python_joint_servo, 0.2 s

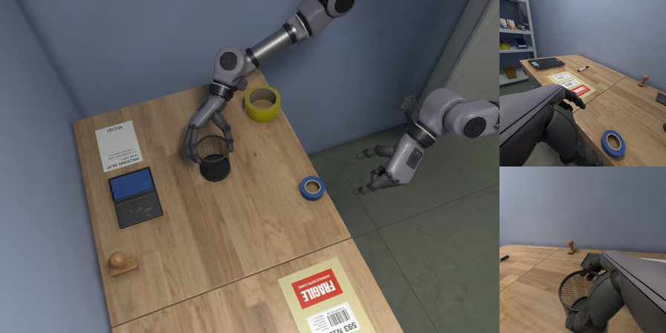R joints 24 -5 45 -122 37 152, 604 6 79, 1 68 -74, 100 6 7, 72, tips 15 5 124, 24 91 125, 5 93 125, -14 88 122, -36 86 109. L joints -41 10 130 161 44 -85, 311 209 116, 57 -37 -74, -48 -87 7, 56, tips 15 2 125, 25 -94 126, 5 -44 74, -11 -40 66, -27 -37 59. Torso joints 644. Camera 719 578 925, -18 -50 -85, -94 35 -1
right.servo_j([0.416, -0.085, 0.779, -2.130, 0.650, 2.650])
right.gripper.move(0.072)
right.move_thumb(0.015, 0.005, 0.124)
right.move_index(0.024, 0.091, 0.125)
right.move_middle(0.005, 0.093, 0.125)
right.move_ring(-0.014, 0.088, 0.122)
right.move_little(-0.036, 0.086, 0.109)
left.servo_j([-0.715, 0.167, 2.276, 2.805, 0.763, -1.482])
left.gripper.move(0.056)
left.move_thumb(0.015, 0.002, 0.125)
left.move_index(0.025, -0.094, 0.126)
left.move_middle(0.005, -0.044, 0.074)
left.move_ring(-0.011, -0.040, 0.066)
left.move_little(-0.027, -0.037, 0.059)
torso.move(0.644)

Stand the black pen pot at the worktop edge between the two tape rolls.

right.servo_j([0.409, -0.084, 0.794, -2.136, 0.655, 2.659])
right.gripper.move(0.057)
right.move_thumb(0.016, 0.028, 0.123)
right.move_index(0.023, 0.080, 0.126)
right.move_middle(0.005, 0.085, 0.125)
right.move_ring(-0.015, 0.086, 0.122)
right.move_little(-0.037, 0.086, 0.109)
